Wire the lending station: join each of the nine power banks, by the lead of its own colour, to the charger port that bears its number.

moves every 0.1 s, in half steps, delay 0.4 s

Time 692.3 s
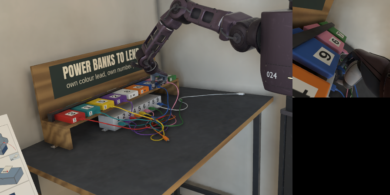C517 R507601608498599512568493573002t515528590i516547592m506538552r492536547l482535542e536514561

R494496501516500522500t504517491i504483487
R492494499510500515500t504518491
R494494503507500509500
R497494507i504482487
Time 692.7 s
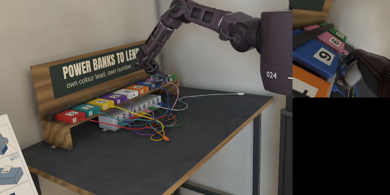C517 R507601609490598518568494573002t514528590i516547592m506538552r492536547l482535542e536512560

R495494505
R492494501
hold
R494494503
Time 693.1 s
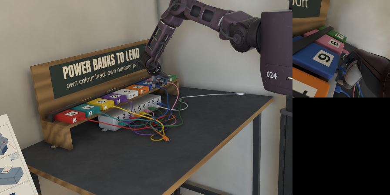C517 R506601609483596523569495573001t513529590i515547592m506538553r492536547l481535543e536510559

hold
hold
R492494503497500505500t506520488i505480484
R490494503491500507500t506522486i505479482
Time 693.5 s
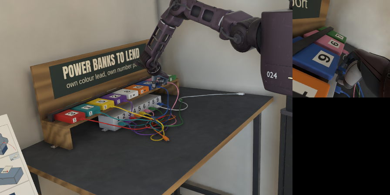C517 R506601609483596523569495572001t513529590i515547592m506538553r492536547l481535543e536511559

R488494504489500510500i506478481
R486494504491500509500t507523485
R488494504497500505500
R491494505506498497500
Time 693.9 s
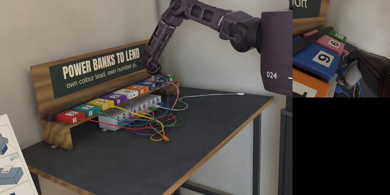C517 R506601609482596520569498572001t513529590i515547592m506538553r492536547l481535543e537510560

R488494504513498492500
R488496502517500489500
R488496502515500490500
R490496502511500492500
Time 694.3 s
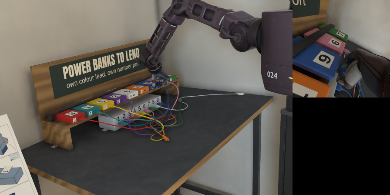C517 R506601609480596517569501572001t512529590i515548592m506538553r492536547l481535543e537510560

R490494503502500502500
R490494503493500507500
R490494503491498507500
hold
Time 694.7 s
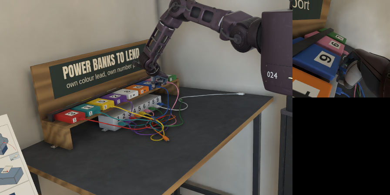C517 R506601609487596527569489572001t512529590i515548592m506538553r492536547l481535543e535513559

R490496503500500502500
hold
Rt509522486m500500499
Rt507517490i504482486
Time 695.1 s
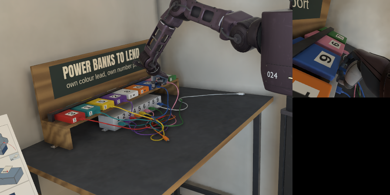C517 R506601609484596522569495572001t512529590i515548592m506538553r492536547l481535543e536511559

Rt502506497i501493496m499500500
R492498503t500499500i500501500m500500501
Rt500497500i500503500
R496498501t500495501i499505500
R503500495t502494500i499506499m500499504r500498503l501498502
R507498493t502496500i499506499m500500505r500499503l500499502
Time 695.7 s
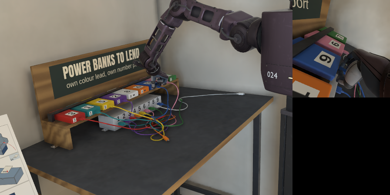C517 R505601609484596523569494572001t511529590i515548592m505538553r492536547l481535543e536512559

R509498493t503500500i500502500m500500505r500498506l501499505
R509498493m500500505r500500504l500499504
R512498488i500499500l500500503
R516498483m500499503r500500502
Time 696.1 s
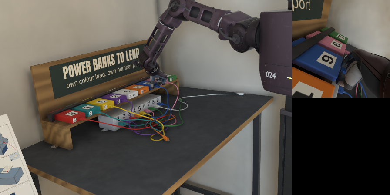C517 R505601610483596523569495572009t512523591i515554592m506537555r492535548l482534544e536511559

R520498483l500500501
R520500485
R513500490r500499502l501499501
R503498493l501500501
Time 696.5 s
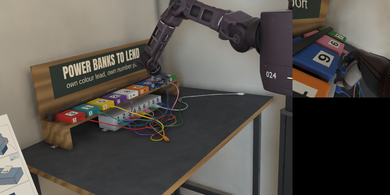C517 R507601608483596523569495572009t514524591i515555592m506537561r492535553l482533548e536509559

hold
hold
R502504500t500504500i501495500
R502508500
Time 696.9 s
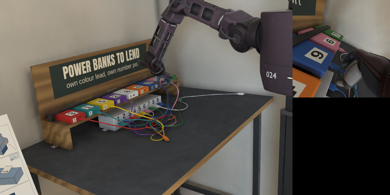C517 R510601606483596523569495572008t515524591i514555592m506537562r492534555l482533549e536507558

Rt500504500i501495500
R500502498i500495500
Ri500495500
Rt500502500i500495500
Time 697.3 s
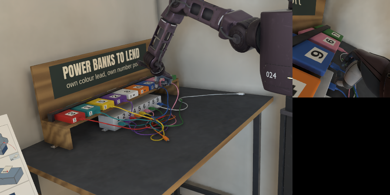C517 R510602606484596523569495572006t515526591i515553592m506537562r492534556l482533550e536508558

Rt500503500i501495500
Rt500504500
Rt501502498i501498498
Rt501506497i501494497m500500498r500500498l500500498
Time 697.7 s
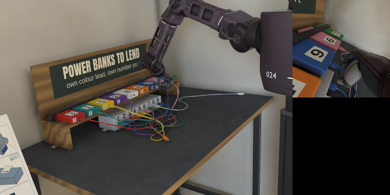C517 R510602606483596523569495572001t514528591i515547592m506537562r492534556l482533550e536508558

R500498498t501508496i501492495m500500497
Rt501509496i501491495r500500497
R498496498t501507497i501494496m500500497l501500498
R496494501t501505498i501495497m500500497r500500498
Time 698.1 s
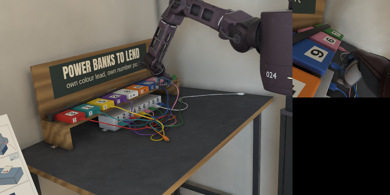C517 R510603606484596523569495572000t514530591i516545592m506537562r492534556l482533550e536508558

R494492501t501506497i500493496r500500498l500500498
R494492501t501507496i501492495m500500497r500500498l500500498
R494492503t502508496i502491495r500500498
Rt502509496i502490494m500500498r500500498l500500498
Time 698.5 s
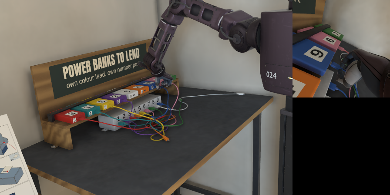C517 R510602606484596523569495572000t514531590i516544592m506537558r492533553l483533547e536508558

Rt502510495i500490493m500500498r500500498
Ri502489493l500501498
Rm500501498r499501498
hold
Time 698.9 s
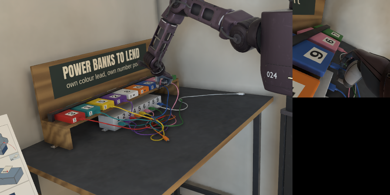C517 R510601606484596523569495572000t514532590i518544592m506537555r492533550l482533545e536508558

R494498501502498498500t503511495i503488492l500501499
R492498501513498490500t503512494i503487491r500501499
R488498502522500484500t503512493
R486500500518500487500r500501500
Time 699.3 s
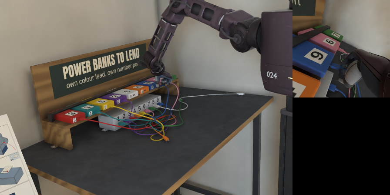C517 R510601606484596523569495572000t513532589i516544592m506538553r492534548l482534543e536508558

R484502500509500493500i503486490r500501500
R486502504
R487500508
R485500506
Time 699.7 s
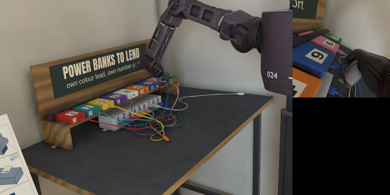C517 R510601607492594533568481571000t513534588i516544592m506538552r492535547l482535543e534511558

R486500500t503511495r500501500
Ri503488492
R494494501
Rt504511494i503487491
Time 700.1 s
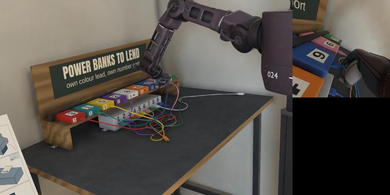C517 R509601607493594534568480571000t513535588i516541590m506538552r492535547l482535543e533513558

Rt504512493i503487490
hold
hold
R494496501t504511494i503488491
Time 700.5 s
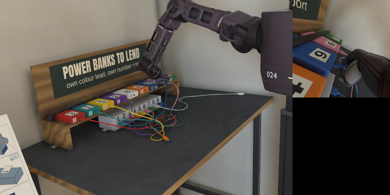C517 R508602607493594534568480571000t513535589i516541591m506538552r492536547l482535543e533513558

R496498501t503509495i502489492
R496500501i502490493
R498502498t503508496
R498502498i502491493
R498502498i502491494
R498502498t503507497
R500502498i502492494
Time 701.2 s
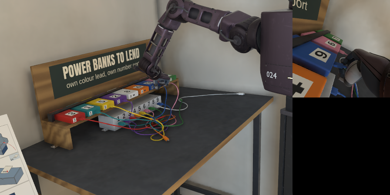C517 R508602607492594534568480571000t513535589i516541592m506538552r492536547l482535543e533513558

hold
R500500498
hold
hold
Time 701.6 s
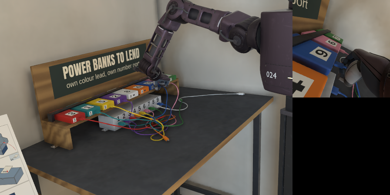C517 R508603607492594534568480571000t512535590i516541592m506538552r492536547l482535543e533514558

hold
Rt503506496
Rt503502498i501497496m500499502r500499501l500500501
Rt502495500i499506499m500499506r500497503l500499503
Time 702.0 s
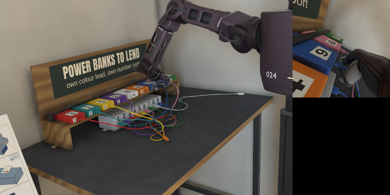C517 R508603607492594534568480571000t513535590i516541592m506538552r492536547l482535543e533514558

Rt502490502i499512500m499499508r500498507l501498506
Ri498512500l500499504
Rt500493501i499510500m499500505
Rt500497500i499506499m500500504r500500502l500500501
Rm500501505l500500501
Ri500499500m500501505r500500501l501499502
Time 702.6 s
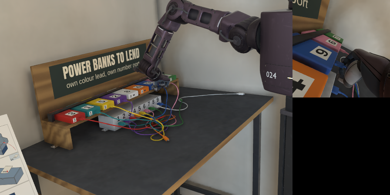C517 R508603607492594534568480571001t514529590i515549592m505537557r492534552l482533547e533514558

R502500500m500501504l500500501
Ri500497500l500500501
Ri500497500l500500501
Rm500500501
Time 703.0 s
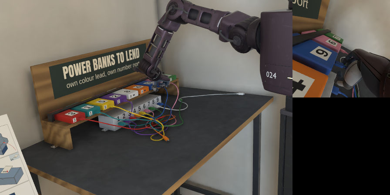C517 R508603607492594534568480571010t514525591i514558591m505537562r492534555l482533548e533514558

Ri500497500
hold
R504496497497496505500m500500499
R505494495491494507500i500498499
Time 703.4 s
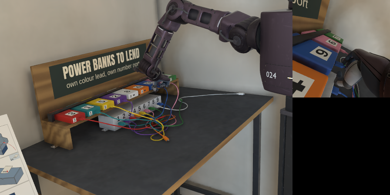C517 R508603607493594534568480571009t514524591i514556592m505537565r492534555l482533550e533514558

R507490493487492510500
R509488493485490510500i500500499m500500499
R509488495485490510500i500501500m500500498
R507492495489492508500
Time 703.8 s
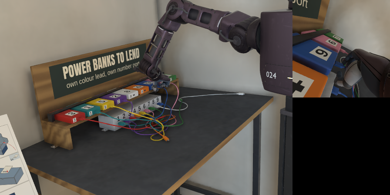C517 R509603607490594532567482572008t514524591i514554592m505537565r492534555l482533550e534512558

Rm500500499
R500498498498500500500
hold
hold
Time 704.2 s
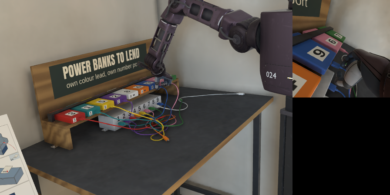C517 R510601606481596521563495578008t514524591i515554591m505537563r492534555l482533550e537505557

R502500502t500505500i500495500
R501500506
Ri501495500
Ri501495500
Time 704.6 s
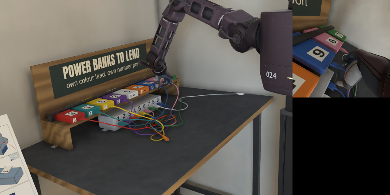C517 R510601606480596519562497578008t514524591i515554592m505537562r492534555l482533550e537505557

Ri501495500
Rt500496500i500495500
Rt500499499i500499499
Rt501503498i501497497m500500498r500500499l500500499
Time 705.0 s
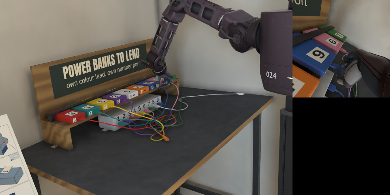C517 R510601607480596520562497578001t514529591i515550592m505537562r492534555l482533550e537506558

Rt501505498i501497498m500500497r500500497l501500498
hold
Rm500500497l501500498
Rt500504498i500496498m500500497r500500498l500500498
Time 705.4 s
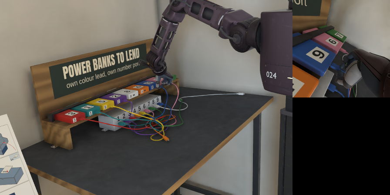C517 R510601607480596520562497578001t514527590i516546592m505537562r492534555l482533550e537506558

Rt500505498r500500498l500500498
R498500498i501495498m500500497r500500498l500500498
R496498499r500500498l500500498
R494498499t501506498m500500498r500500498
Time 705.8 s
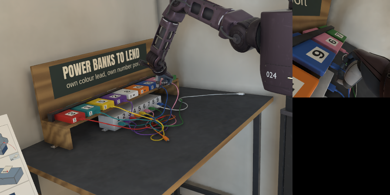C517 R510601607480596520562497578000t515529590i516546591m505537558r492534552l483533547e537506558

R490498500t501507497i501494496m500500498r500500498l500501498
Rt501508496i501492495m500501498r500501498
R490500500t501509496i501491495
Rt502509495i502490494l500501499
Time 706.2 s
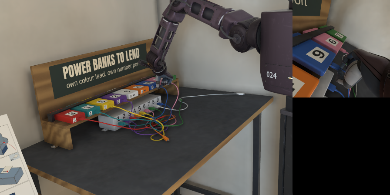C517 R510601607481596520562497578000t514529590i516546592m505537555r492534550l482533545e537506558

Rt502510494r499501499
hold
Rt502513493i503487492
Rt502514492i503486491r500501499
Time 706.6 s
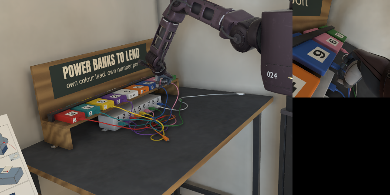C517 R509601607481596520562497578000t514530590i516546592m505538553r492535548l482534544e537506558

R492498501
R490498502
hold
R488500504
R488500504
hold
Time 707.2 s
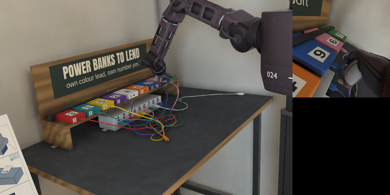C517 R509601607481596520562497578000t514530591i516546592m505538553r492536547l482535543e537507558

hold
R488498504
hold
hold
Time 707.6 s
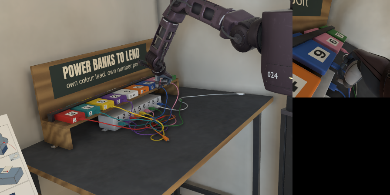C517 R509601606481596520562497578000t514530591i516546592m505538553r492536547l482535543e537507558

R486498504
hold
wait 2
R489498506t501508496i502492496
R491500505t499500500i500499500
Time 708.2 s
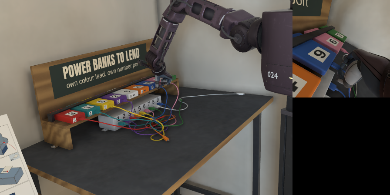C517 R509601606481596520563497578000t514530591i516546592m505538553r492536547l482535543e537507558

R491500505t500498500i500502500
R491500505t499495500i498505500
R494500501t500490501i498512501m500499502r500500501l500500501
R498500500t500490501i498512501m500500505r500498505l501498502
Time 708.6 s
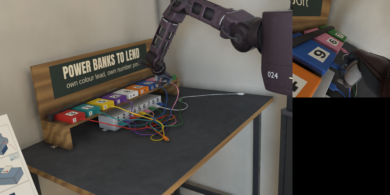C517 R509601606481596519563497578000t515530591i517546592m505538553r492536547l482535543e537507558

R503496495t501496500m500500505r500499504l500499504
R507488493i500502500m500500505r500498504l500499503
R507486491498500498500i500499500m500500504r500499504
R507488491495498497500t500501500i500498500m500499504r500499504l500500501
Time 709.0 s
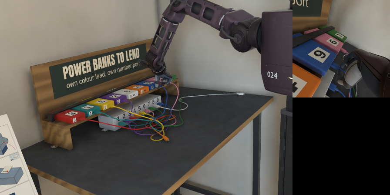C517 R508601607480596520562497578008t514524591i515552592m505537554r492536547l482535543e537506558

R511486490491498491500r500501503l500500501
R512484488486500488500r500500501
R510484488486500490500r500500501l501500501
R509488491491500493500l501500501
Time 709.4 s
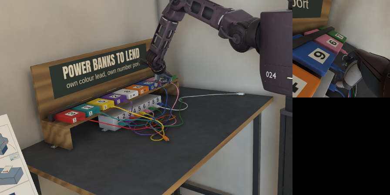C517 R510599606481596518562497578012t515522591i514557592m505537560r492533553l482533547e537504557

R505494493495500497500l500500501
Rl500500501
Rl500500502
hold
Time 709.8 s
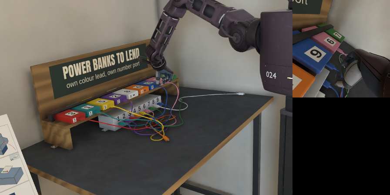C517 R512597604488599510561500579011t515523591i514556592m505536562r492534555l482533548e540501557

R503498495500500498500
R513492490497500496500
R523482480495500493500
R539472464490506487500
R547468452487512484500
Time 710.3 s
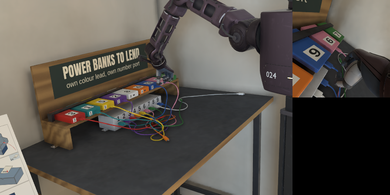C517 R512596604489599509562500579011t515523591i514556592m505536562r492533555l482533550e540501557

R531478455490522487500
R510492462495532495500
R497500468498538498500
R495502468498538498500
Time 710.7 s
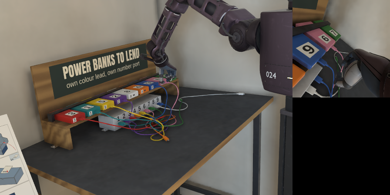C517 R519592598496600503564500577011t515523591i514556592m505536562r492533555l482533550e543495555

R495502468500538500500
R495502468500538500500
R495502468500538500500
R493502471500536500500e483514497
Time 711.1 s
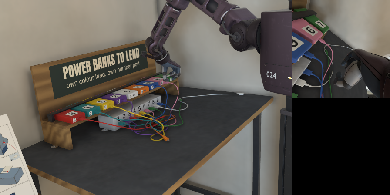C517 R521590590500600500580500560011t515523591i514556592m505536562r492533555l482533550e542496555

R493502471500538500500e478508489
R495502468500538500500e474508486
R495502468500536500500e477506485
R495500470500536500500e477506485
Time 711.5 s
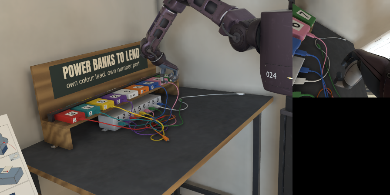C517 R520591584500600500593500536011t515523591i514556592m505536562r492533555l482533550e539499555

R495500470500538500500e480506487
R495502470500538500500e487510496
R495502468498538500500e494510501
R495502470498536500500e499510504
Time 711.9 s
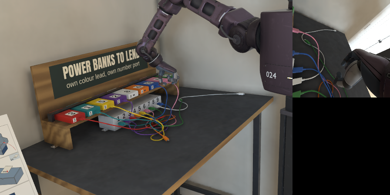C517 R518592578500600500600500509011t515523591i514556592m505536562r492533555l482533550e534499551

R495502470500536500500
R495502470500536500500
R495502468500538500500
R495502468500538500500
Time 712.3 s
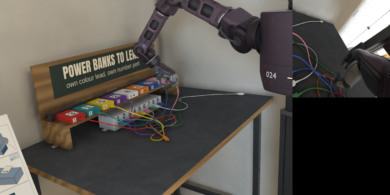C517 R517592572500600500598500481011t515523591i514556592m505536562r492533555l482533550e532500551

R495502470500538500500
R497502470500538500500
R497502470500536500500
R495502470500536502500
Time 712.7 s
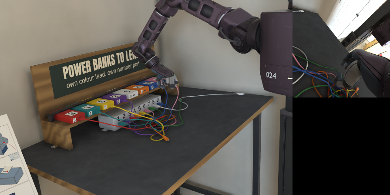C517 R516593566500600500589500455011t515523591i514556592m505536562r492533555l482533550e533501551

R495502470500538502500
R495502468498538500500
R495500468498536500500
R495502470500536500500
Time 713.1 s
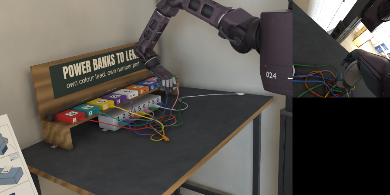C517 R515594560501600500574500432011t515523591i514556592m505536562r492533555l482533550e534500552

R495502470500538500500
R495502468500538500500
R495500468500538500500
R495500470500536500500
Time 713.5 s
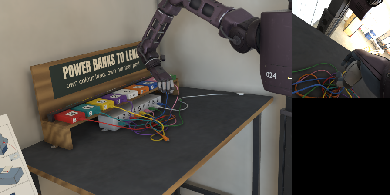C517 R513594554500600500552500415011t515523591i514556592m505536562r492533555l482533550e535499552

R495502470500536500500
R495502470500538500500
R495502468500538500500
R495502468500538500500
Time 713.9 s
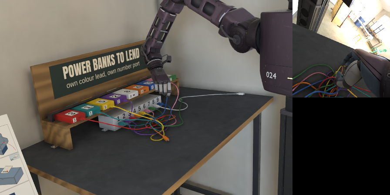C517 R512595547500600500526500403011t515523591i514556592m505536562r492533555l482533550e537497552

R495502470500536502500
R495502470500536502500
R495502468500538500500
R495502468500538500500
